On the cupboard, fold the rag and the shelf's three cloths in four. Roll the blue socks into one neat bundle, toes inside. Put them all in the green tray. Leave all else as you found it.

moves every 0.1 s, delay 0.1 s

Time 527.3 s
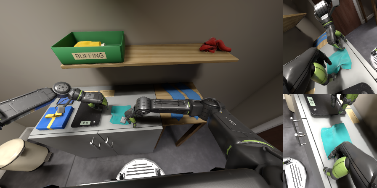C548 R485639314507596473432524569017t515524624i515569625m506543574r490540566l479539560e575589307 L442622329524597503404524489015t515475624i515432626m506457574r490460566l478461560e373564265

R501499499
Ri499501500
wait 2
Ri500501500
hold
R501499500
R503499501
R504499501
R504499501i500501500
R504500501
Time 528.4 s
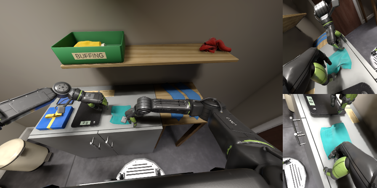C548 R486639315507596473432524569017t515524624i515569625m506543574r490540566l479539560e576589306 L442622329524597503404524489015t515475624i515432626m506457574r490460566l478461560e373564265

R504500502
R505499502i499501501
R505500501
R504500501
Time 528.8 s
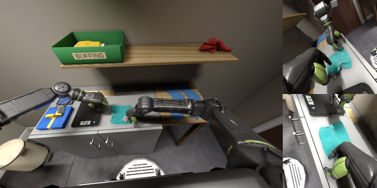C548 R487639316507596473432524569017t515524624i515569625m506543574r490540566l479539560e577588306 L442622329524597503404524489015t515475624i515432626m506457574r490460566l478461560e373564265

R504500501
R505500502
R505500502
R505499501
